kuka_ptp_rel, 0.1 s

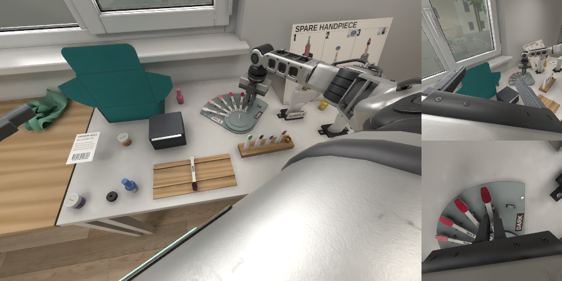R joints 42 55 -47 64 67 -79 64, 464 -474 24, 0 0 -100, -89 -45 0, 9. L joints 14 40 1 132 -94 52 -42, 423 129 380, 54 -84 -7, -79 -48 -38, 110. Torso joints 465. Base. Head -33 56. Camera 100 -38 526, 47 -30 -83, -54 -84 0

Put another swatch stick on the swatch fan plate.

R: GRIP(22.9)
